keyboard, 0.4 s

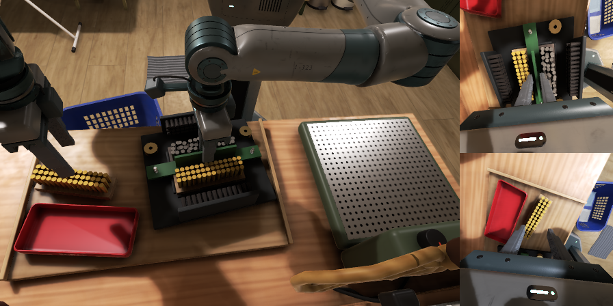R -271 460 261, 0 100 0, -28 0 96, 60. L -4 495 309, 0 100 0, -28 0 96, 20. Base. Camera 590, 8 85 53, 100 -10 0

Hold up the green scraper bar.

L> f1
